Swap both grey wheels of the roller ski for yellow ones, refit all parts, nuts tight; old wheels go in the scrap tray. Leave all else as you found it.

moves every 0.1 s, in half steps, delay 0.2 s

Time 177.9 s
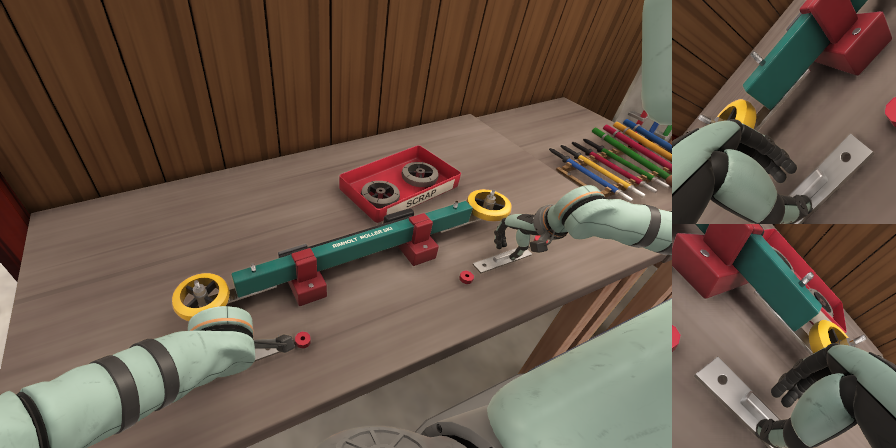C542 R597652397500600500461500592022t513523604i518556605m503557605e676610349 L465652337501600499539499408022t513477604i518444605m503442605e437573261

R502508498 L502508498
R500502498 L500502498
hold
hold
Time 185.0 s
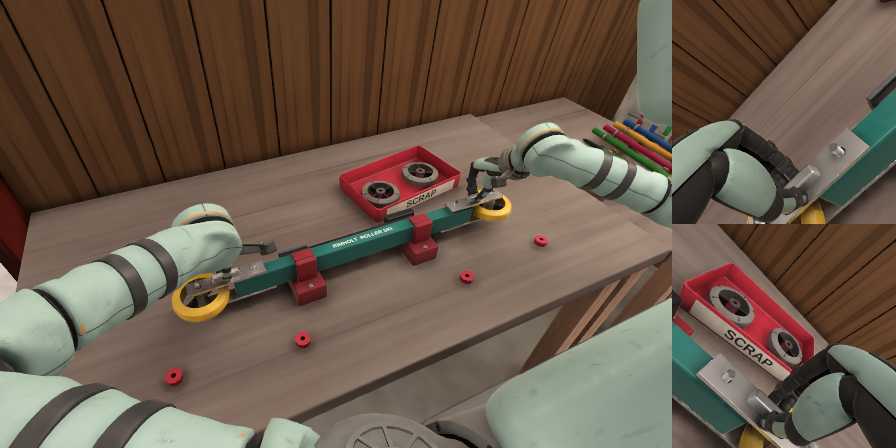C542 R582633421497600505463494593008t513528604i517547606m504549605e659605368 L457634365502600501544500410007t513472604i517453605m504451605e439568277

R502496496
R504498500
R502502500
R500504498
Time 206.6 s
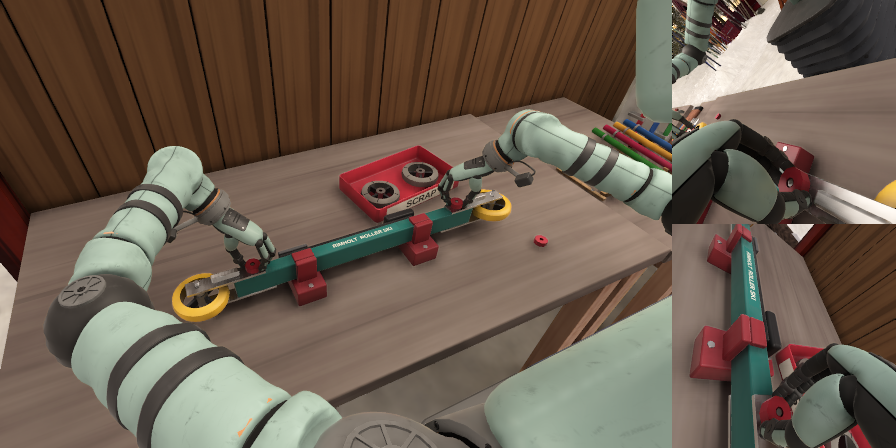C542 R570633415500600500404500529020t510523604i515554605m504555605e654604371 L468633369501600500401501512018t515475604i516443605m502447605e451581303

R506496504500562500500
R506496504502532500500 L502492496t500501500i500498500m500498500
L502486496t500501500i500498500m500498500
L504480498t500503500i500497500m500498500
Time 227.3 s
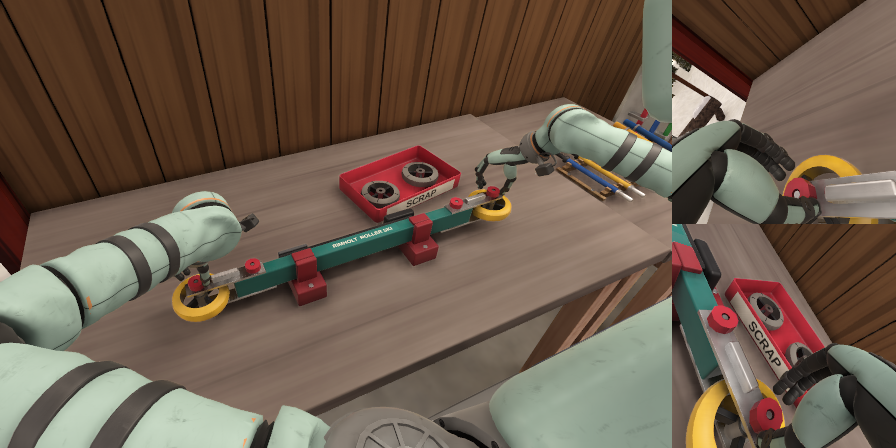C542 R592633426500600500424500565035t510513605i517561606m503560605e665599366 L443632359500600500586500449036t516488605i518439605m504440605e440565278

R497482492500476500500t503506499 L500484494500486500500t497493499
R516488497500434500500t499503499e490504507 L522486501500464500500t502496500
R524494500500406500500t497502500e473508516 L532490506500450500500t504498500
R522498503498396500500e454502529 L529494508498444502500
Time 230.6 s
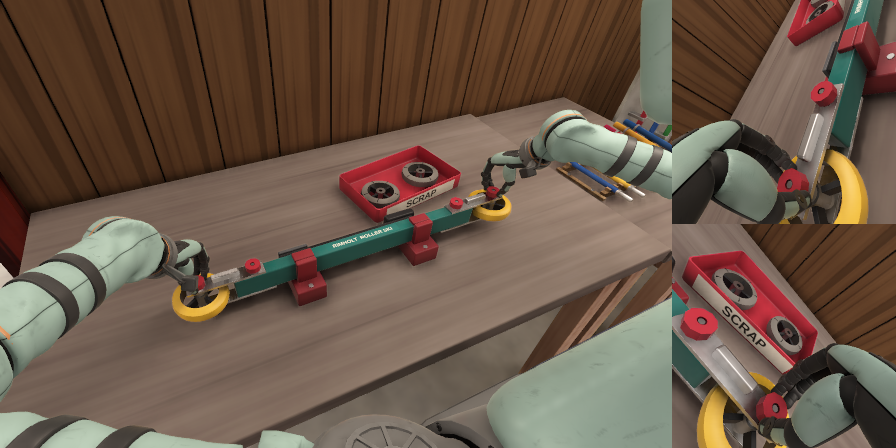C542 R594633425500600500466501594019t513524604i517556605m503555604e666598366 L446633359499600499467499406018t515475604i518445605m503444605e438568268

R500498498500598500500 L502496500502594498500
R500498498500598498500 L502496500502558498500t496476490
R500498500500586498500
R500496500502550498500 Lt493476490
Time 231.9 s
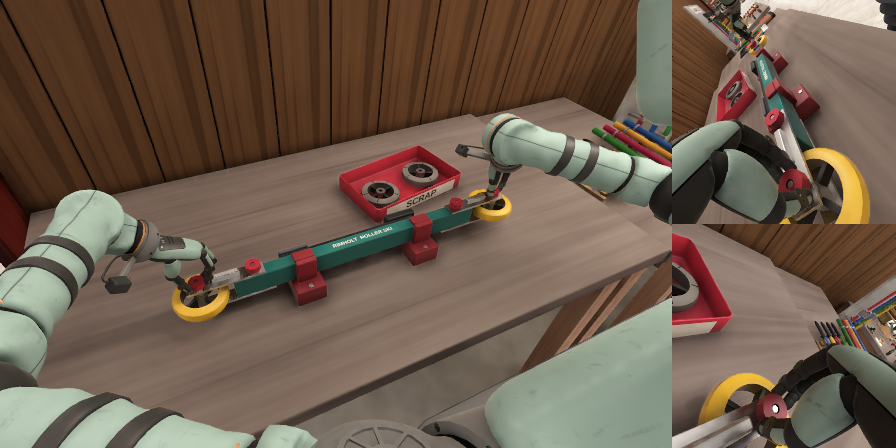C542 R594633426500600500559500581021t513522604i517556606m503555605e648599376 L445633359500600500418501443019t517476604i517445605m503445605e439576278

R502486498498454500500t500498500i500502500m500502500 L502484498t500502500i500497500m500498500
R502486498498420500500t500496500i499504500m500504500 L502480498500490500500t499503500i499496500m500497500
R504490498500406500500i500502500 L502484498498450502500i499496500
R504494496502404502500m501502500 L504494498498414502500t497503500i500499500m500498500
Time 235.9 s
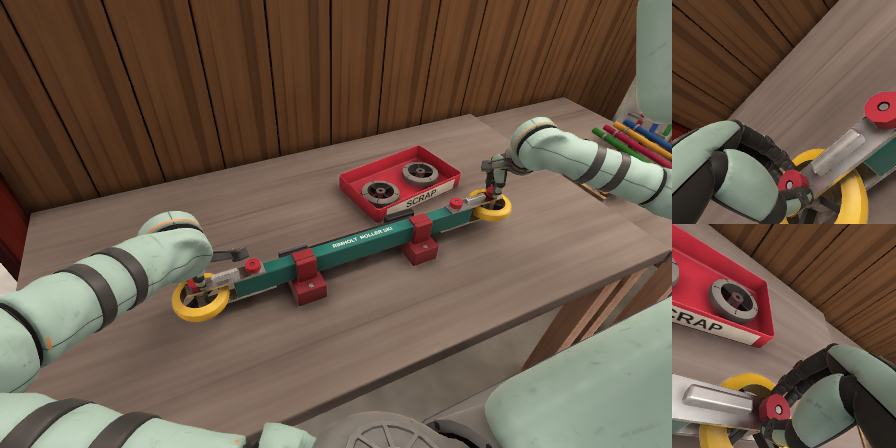C542 R593633426500600501512499599019t511524604i517554605m503556605e658602370 L446633359500600500548500412017t518475603i517445605m502446604e438564270

R504496498500546498500 L498496496500548500500
Re482508505 Lt491476490
R506496496500504500500 L500496498
hold
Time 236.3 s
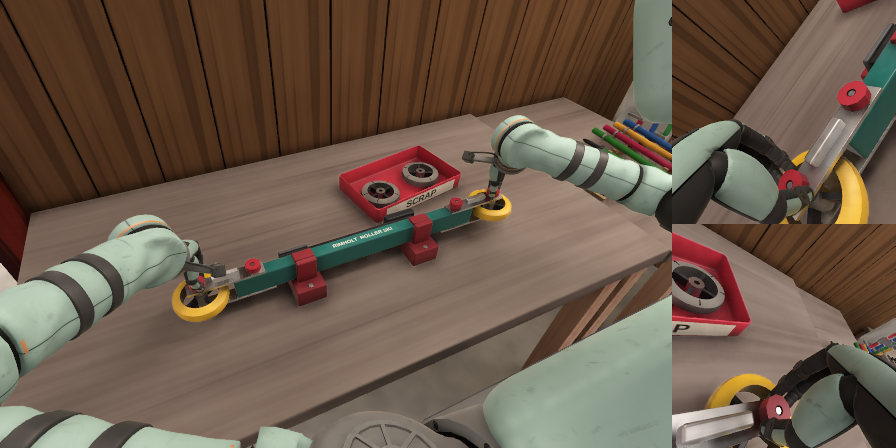C542 R593633426500600500542500591019t511523604i517554605m503556605e651603373 L446633359500600500518500402016t519475603i517445605m502446604e438563267

Lt489475489m502507497
Rt506520494i500488496m501492497 Lt492482493i500512496m501505498
Rt502506499i500496499m500498499 Lt497495499i500504499m500501500
R506494496t500499500i500501500m500501500 L500494498t500501500i500499500m499500500
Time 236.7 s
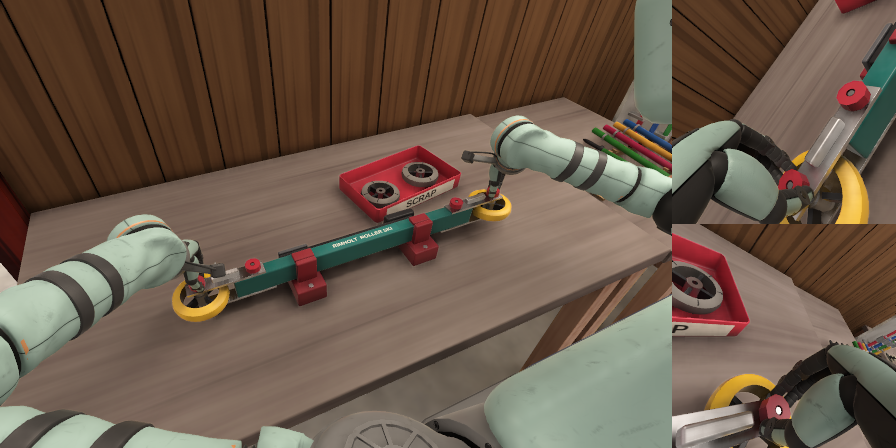C542 R593633426500600501543499591019t511523604i518554605m503556605e650603373 L446633359500600500518500402017t519475604i517445605m503446604e438564267

R504494496t500499500i499502500m499501500 L502492498t500501500i500499500m500499500
R504492496t500499500i499502500m500502500 L502490498t499502500i500498500m500498500
R502490496t500498500i499502500m500502500 L502488498i500498500m500497500
R502488498t500494500i499505500m500506500 L502486498t497507500i500494500m500493500
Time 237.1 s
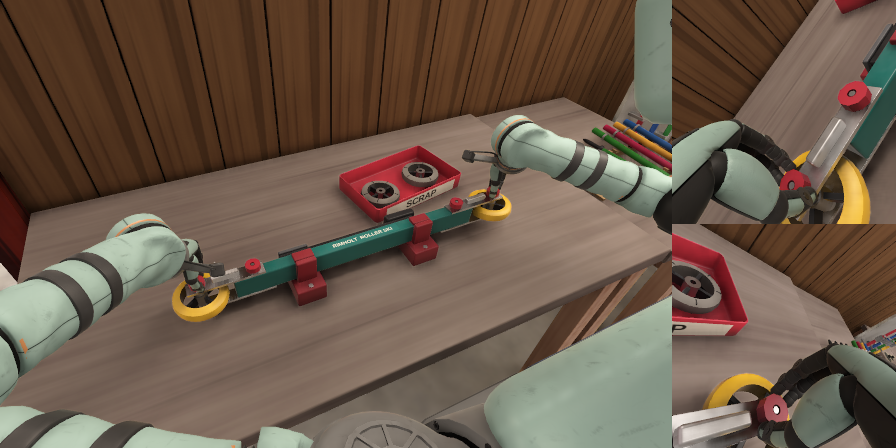C542 R594632426500600500543499590025t511521604i518558606m503558605e651603373 L446633359500600500518500402021t520477604i517443605m502445605e438563267

R502482498t501489500i499511499m500511500 L502482498t495513500i500489500m500488500
R500474496500496500500t502486500i500515499m500515500 L502476498t495517500i500484500m501484500
R502460494500482500500t502484500i500517500m500517500 L502460494t496518500i500482500m501482500
R507446486498466500500t501487500i501513500 L507446486t497513500
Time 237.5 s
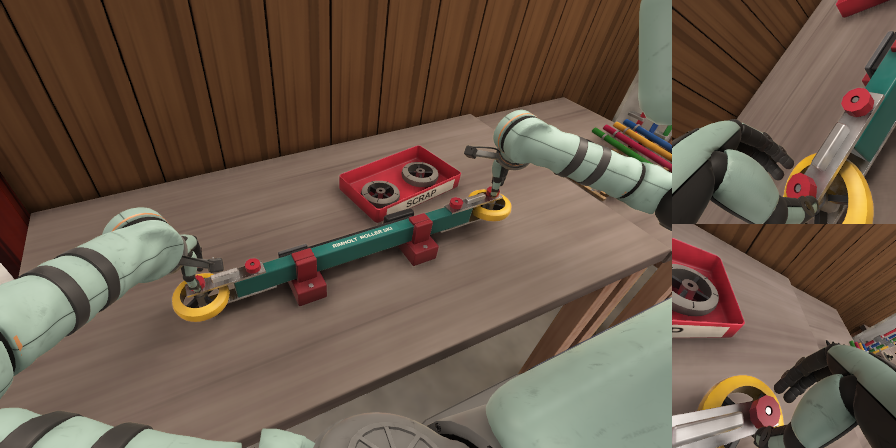C542 R593629425500600500542500591045t511511604i517568605m503568606e651601374 L446629359500600500518500402044t516489604i517432605m502433605e438562266

R520434461500456500500 L520434463t498508500m501492500
R530432438500452502500t500496500i500502500 L528432438
R537450423500450500500m501501500e573480457 L535448422
R537470420498450500500e571496447 L535470422
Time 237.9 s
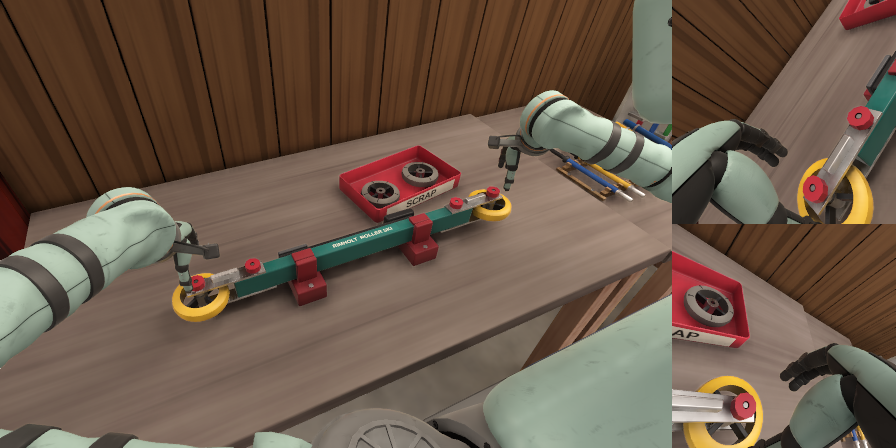C542 R597616418500600500512500599070t512499605i518581605m503580606e662594370 L449616352500600500518500402070t513502604i517419605m504420605e440555257

R528486436498454500500 L526486438
R520496461498462500500 L517496459
R511498483498480500500 L509500481
R502498494
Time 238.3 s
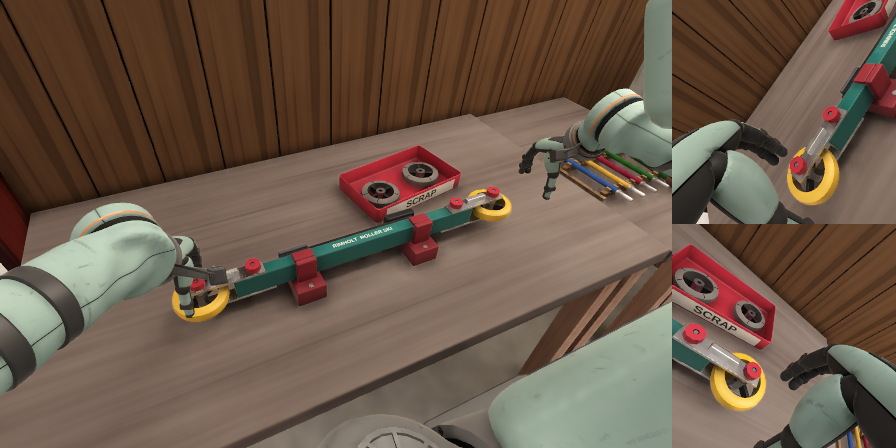C542 R603612404500600501478499598070t512498605i517580606m504580606e675595360 L455612338500600500518500402070t513502604i517419605m504419605e443551245

R500498498500500500500
hold
R502496496500500500500 L502496496
hold
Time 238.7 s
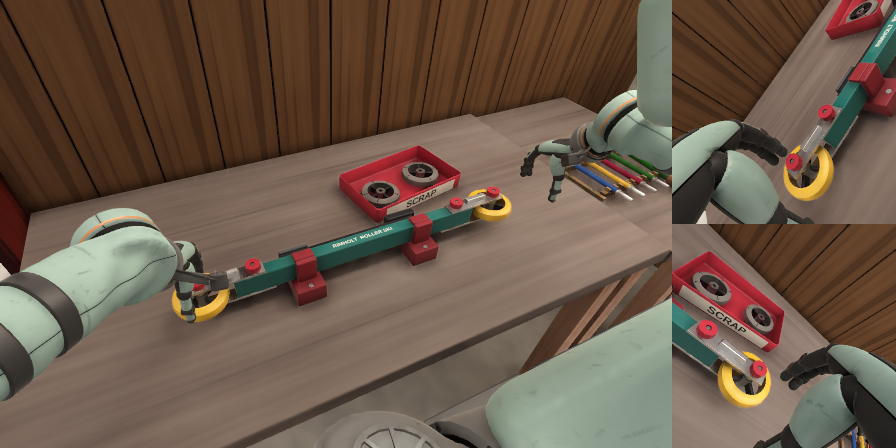C542 R603613404500600500476500597070t512498605i517580606m504580606e676595359 L455613338500600500518500402070t513502604i517419605m504419605e443551244

hold
hold
R500498500
hold
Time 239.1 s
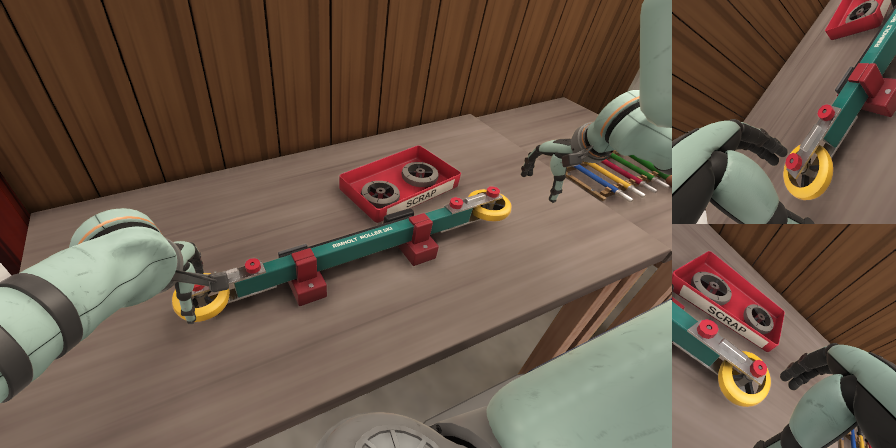C542 R603612404500600500475500597070t512498605i517580606m504580606e676595359 L455612337500600500518500402070t513502604i517419605m504419605e443551244

hold
hold
hold
hold
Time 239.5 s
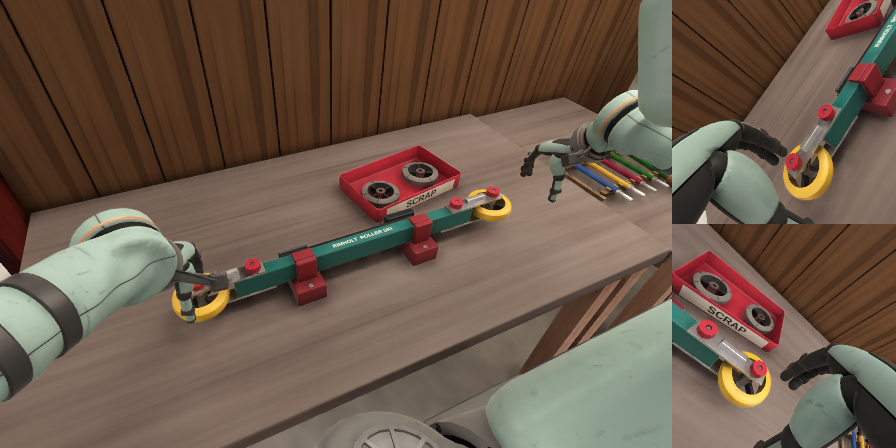C542 R603612404500600500476500597070t512498605i517580606m504580606e675595359 L455613337500600500518500402070t513502604i517419605m504419605e443551244

hold
hold
hold
hold
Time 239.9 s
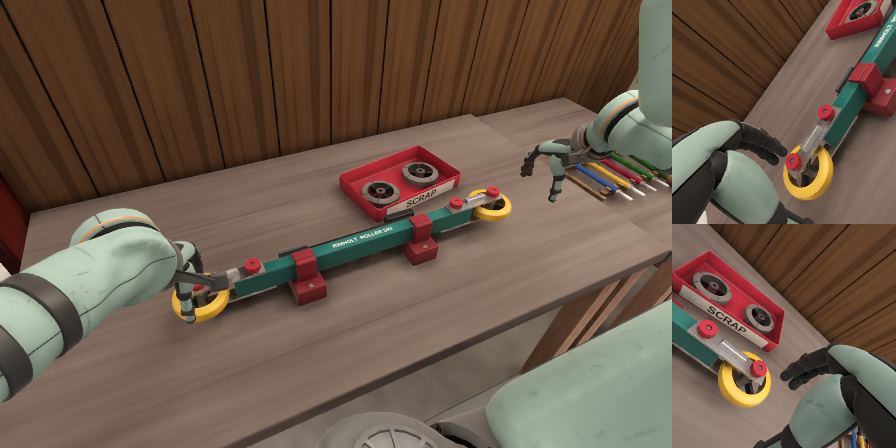C542 R603612404500600500476500597070t512498605i517580606m504580606e675595359 L455613337500600500518500402070t513502604i517419605m504419605e443551244

done
